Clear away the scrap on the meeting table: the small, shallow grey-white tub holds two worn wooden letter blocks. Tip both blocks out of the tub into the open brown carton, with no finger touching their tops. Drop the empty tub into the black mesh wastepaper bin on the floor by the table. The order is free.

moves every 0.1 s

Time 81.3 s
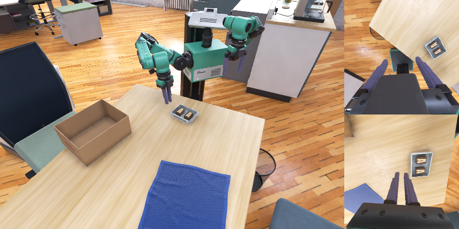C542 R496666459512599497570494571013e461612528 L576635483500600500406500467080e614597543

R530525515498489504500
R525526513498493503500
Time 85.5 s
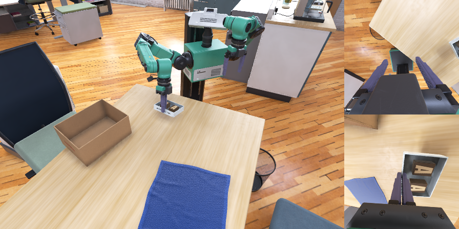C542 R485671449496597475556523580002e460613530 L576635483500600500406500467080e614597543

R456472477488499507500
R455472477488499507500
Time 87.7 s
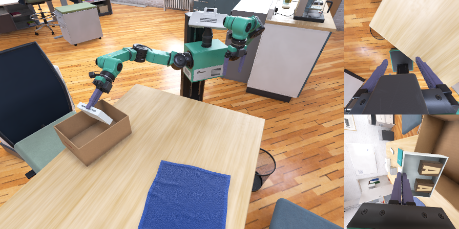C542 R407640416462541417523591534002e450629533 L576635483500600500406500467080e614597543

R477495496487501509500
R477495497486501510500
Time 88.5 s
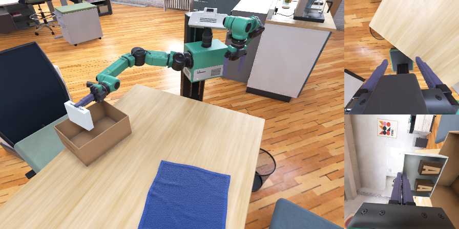C542 R395639419456491411492599494002e448638539 L576635483500600500406500467080e614597543

R509497522489498514500
R514495525490498515500
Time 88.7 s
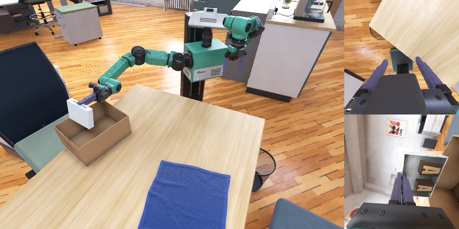C542 R397639424459480411482597486002e447638542 L576635483500600500406500467080e614597543

R517492527489499515500
R520489527489501515500
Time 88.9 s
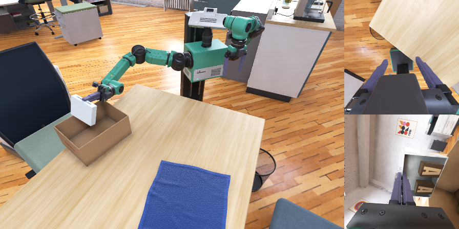C542 R400637429462468413471593479002e447638546 L576635483500600500406500467080e614597543

R521487525489502515500
R521486522489502515500
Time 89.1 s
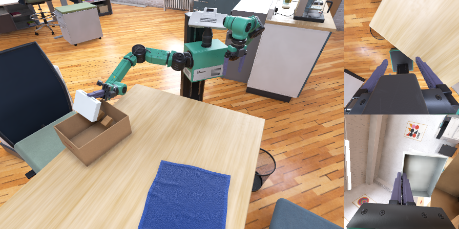C542 R405635434464458417461588472002e448638550 L576635483500600500406500467080e614597543

R519487517489502513500
R517488513489502511500
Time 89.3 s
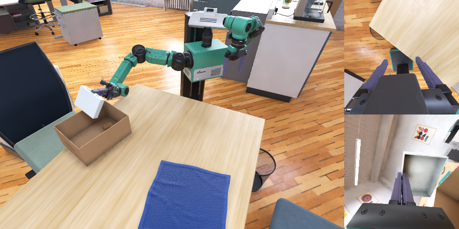C542 R408633437466451420455583468002e447639551 L576635483500600500406500467080e614597543

R515490510490502509500
R512491509491502508500
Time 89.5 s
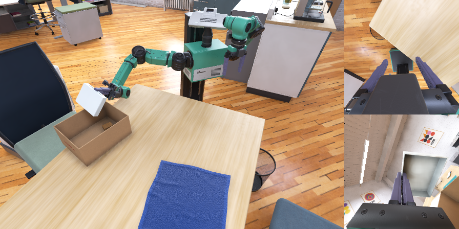C542 R411631440469441425447576462002e447641550 L576635483500600500406500467080e614597543

R507494506
R503497503498500502500
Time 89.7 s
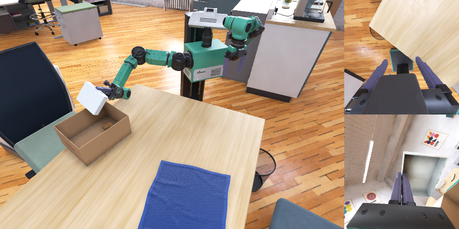C542 R412630440470438427445574460002e447641549 L576635483500600500406500467080e614597543

hold
R501498501
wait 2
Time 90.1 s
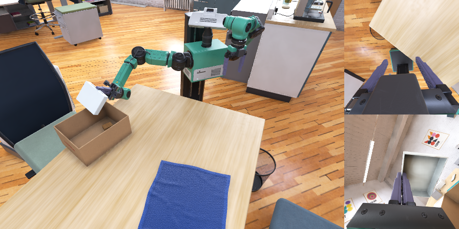C542 R413630440471438427445573460002e447641549 L576635483500600500406500467080e614597543

R516498498502499503500
R533498494503499506500
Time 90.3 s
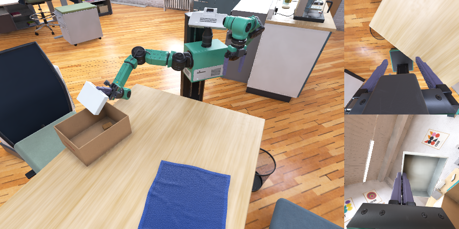C542 R415630440472438426444573460002e447641550 L576635483500600500406500467080e614597543

R545498491504498508500e500501502
R551498490505497510500
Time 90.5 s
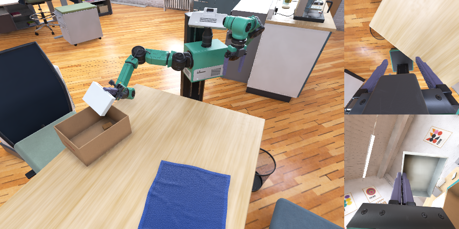C542 R424630438476439424440571462002e447641550 L576635483500600500406500467080e614597543

R555499490506497511500
R557501489507497511500
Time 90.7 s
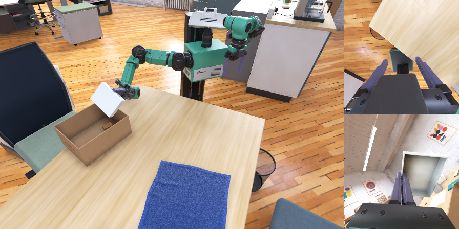C542 R436630435482441421436568464002e447641550 L576635483500600500406500467080e614597543

R557502489506497511500
R558503490506497511500
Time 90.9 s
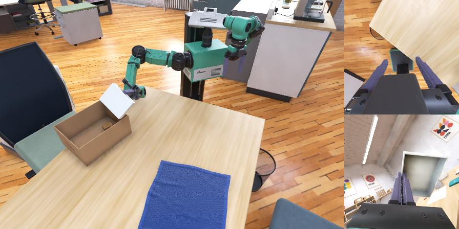C542 R448631432488444418431564466002e447640549 L576635483500600500406500467080e614597543

R557504490506497511500
R557504491506496511500
